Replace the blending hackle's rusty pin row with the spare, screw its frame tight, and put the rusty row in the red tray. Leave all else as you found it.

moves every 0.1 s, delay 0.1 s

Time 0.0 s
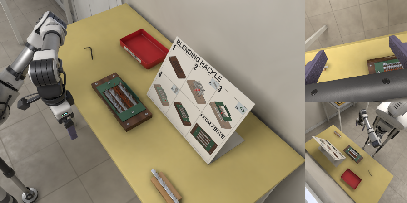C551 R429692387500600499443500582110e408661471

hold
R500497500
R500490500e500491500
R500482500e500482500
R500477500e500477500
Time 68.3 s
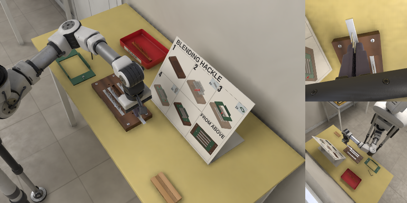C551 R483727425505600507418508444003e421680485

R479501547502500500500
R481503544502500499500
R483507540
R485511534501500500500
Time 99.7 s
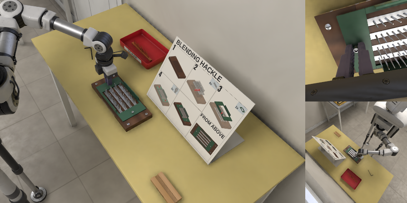C551 R450744479500600500555500416009e364667500

R500500500500504500500
R500500500500524500500
R500500500500546500500
R500500500500557500500
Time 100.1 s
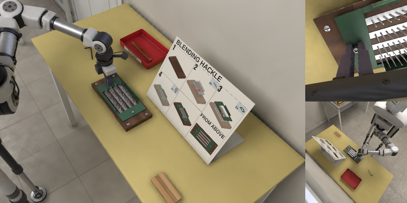C551 R450744479500600500543500410008e363668501

R500500500499559500500
R500500500499559501500
R500500500500560501500
R500500500500560500500
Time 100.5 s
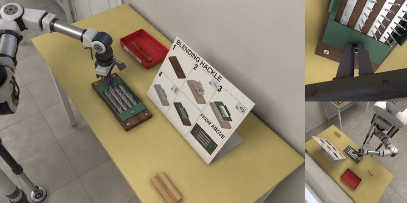C551 R450744479500600500461500408008e363673502

R500500500499559500500
R500500501499559501500
R500500501500560501500
R501500501500560500500
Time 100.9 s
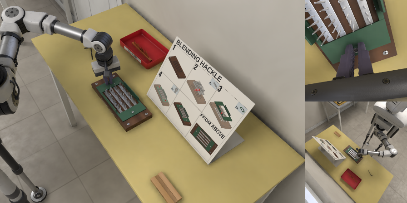C551 R450744479500600500402500481008e362678503

R501500501500556500500
R501500501500535500500
R501500501500513500500
hold
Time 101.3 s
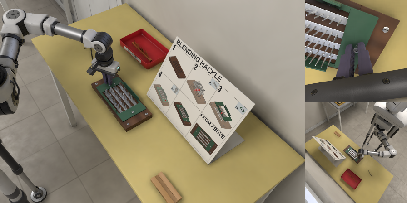C551 R449744479500600500409500542008e362680503

hold
R500500500500500500500
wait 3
R500500500500500500510
R500500500500500500504
hold
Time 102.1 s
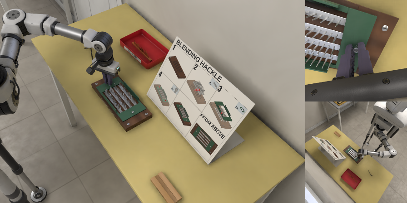C551 R449744479500600500410500544008e362680503

hold
hold
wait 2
R501501503
R502501506
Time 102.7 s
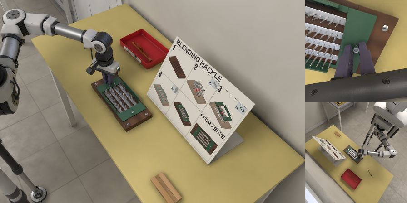C551 R449744479500600500410500544012e362680503

R499501506501500500500
R495500504
R492500498
R490500491
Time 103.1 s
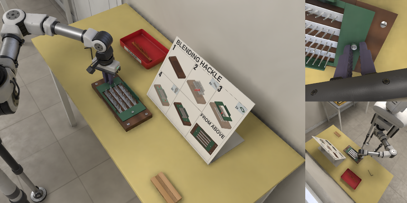C551 R450744481500600500410500544014e362680503

R496500488
R505500490
R510500499
R510500509
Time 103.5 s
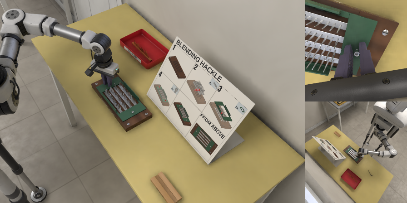C551 R449744477500600501410499543015e363679503

R503500512
R494500509
R489500500
R490500491
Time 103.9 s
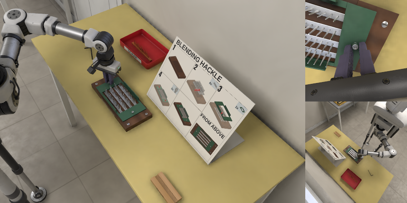C551 R450744481500600500410500544015e361680503

R496500488
R505500491
R511500500
R510500509
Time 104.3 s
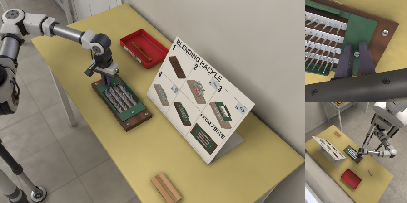C551 R449744477500600501410499543014e363679503

R503500511
R494500509
R489500501
R490500491
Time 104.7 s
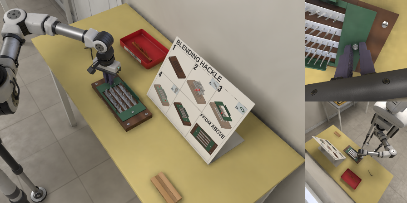C551 R450744481500600500410500544015e361679503

R496500488
R505500491
R510500500
R510500509
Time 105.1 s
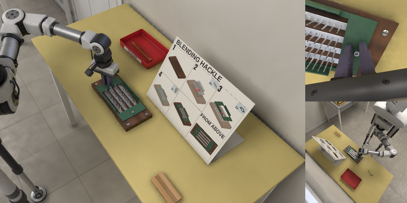C551 R449744477500600501410500544013e362679503

R504500511
R494500509
R489500500
R490500491
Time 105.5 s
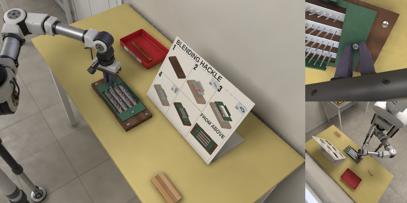C551 R450744481500600500410499544013e362679503

R496500488
R505500491
R511500500
R510500509
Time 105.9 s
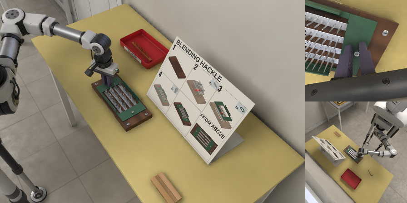C551 R449744477500600501410499543014e363679503

R504500512
R494500509
R489500500
R490500491
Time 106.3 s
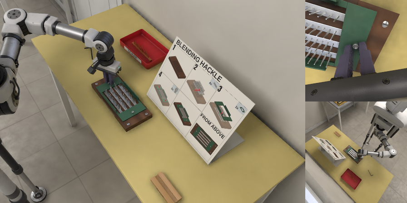C551 R450745481500600500410500544015e361679503

R496500489
R505500491
R511500499
R510500508
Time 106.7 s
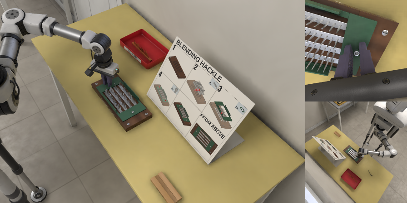C551 R449744477500600501410499543014e363679503

R506500510
R500500506
R498500502
hold
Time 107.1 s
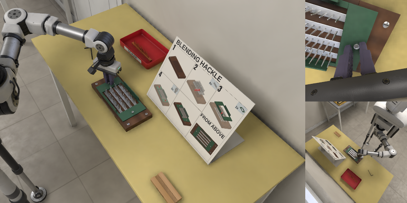C551 R450744480499600500410499544013e363679503

hold
R497500502
R493500503
R491500497
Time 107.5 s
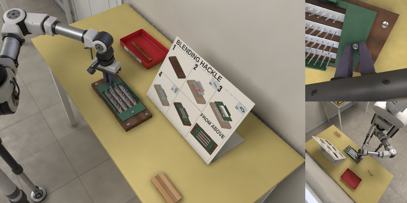C551 R450745480500600500410500544014e362679503

R491500490
R498500488
R507499492
R511499502
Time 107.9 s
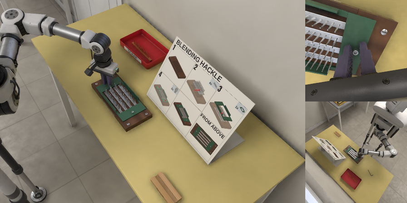C551 R449744477500600500410500544012e363679503

R509500510
R501500512
R493500508
R489500499
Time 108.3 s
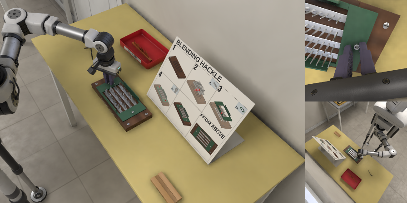C551 R450744480499600500410499543012e363679503

R491500490
R498500488
R506500492
R511500502
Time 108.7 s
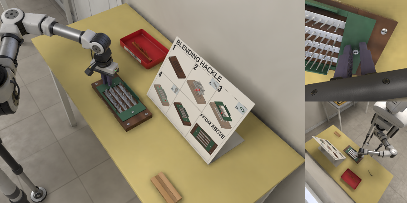C551 R449744477500600501410500544012e363679503

R509500510
R502500511
R493500508500500498500
R489500499
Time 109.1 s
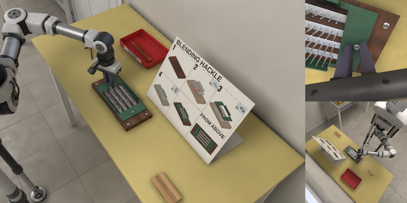C551 R450744480499600500410499543013e363679503

R491500490
R498500488
R506500491
R510500501
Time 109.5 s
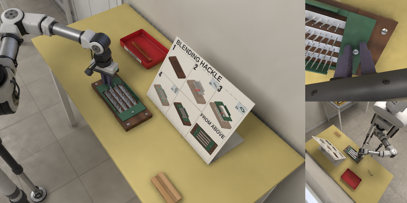C551 R449744477501600500410501543012e362679503

R510500509
R505500510
R500500506
R498500502
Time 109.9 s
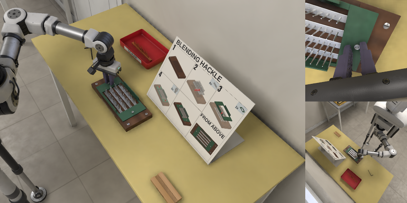C551 R450744480500600500410500543013e363679503

hold
hold
hold
R500488501
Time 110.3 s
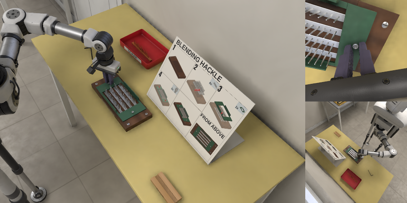C551 R450744480500600500410500543012e362679503

R498475503
R494470513500499501500e491491498
R489473523500495502517e487491497
R485481528499477506500
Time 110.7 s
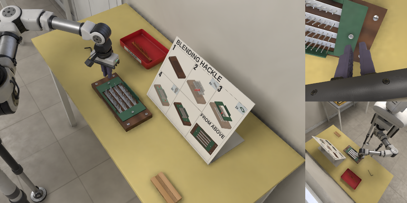C551 R448734485499600500409499541012e359675502

R484488528499459511533
R482494531501448514500
R480496536503446515540
R477498541506446516526
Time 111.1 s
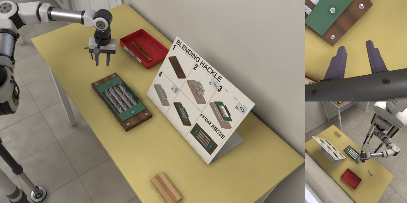C551 R442730497485599496403484484042e360669501

R475498545509446517528
R474499547512447519500
R475499546515448520519
R478500540517450520500
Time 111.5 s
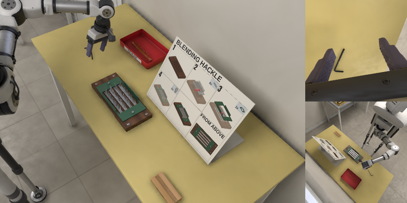C551 R430730518463592488458472414091e366663499

R481501534519452520514
R484504528520457519500
R486507525518465517500
R487515524511480511500
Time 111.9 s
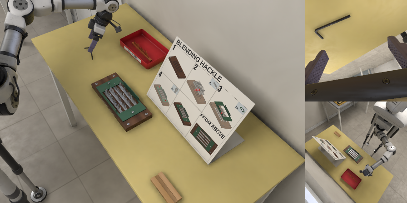C551 R424730530449585484518492402105e373663499

R489522524504493504500
R493525517
R496523508
R499514502
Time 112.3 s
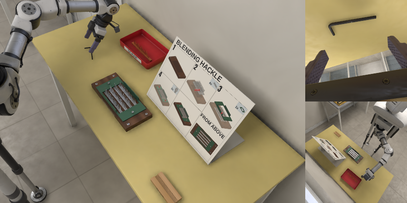C551 R420740538446582483530500405105e378670501

hold
R500500500
hold
R500502500
R500509500
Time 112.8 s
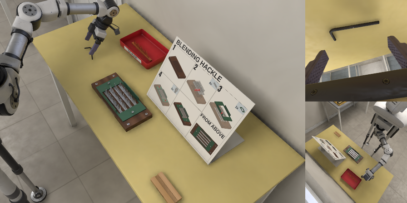C551 R420742538446583483530500404105e377671501

R499516499501501500500
R499520499
R498518499500501500500
R499513499
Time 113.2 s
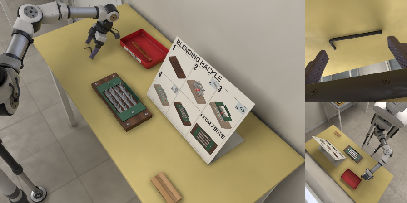C551 R419748538446583484529500404105e377673501

R499509499
hold
hold
hold
R500501501500500500470
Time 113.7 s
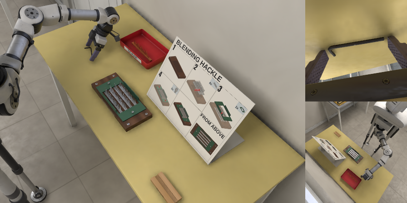C551 R419751538446583484528500404105e377675502

hold
R500501500
hold
hold
hold
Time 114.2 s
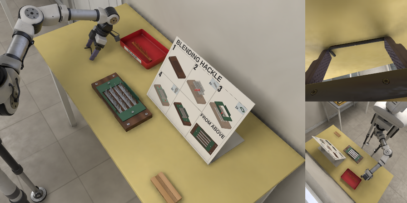C551 R419751538446583484528500404094e377675502

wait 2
R500489500
R500477500
R500468498
R501465495
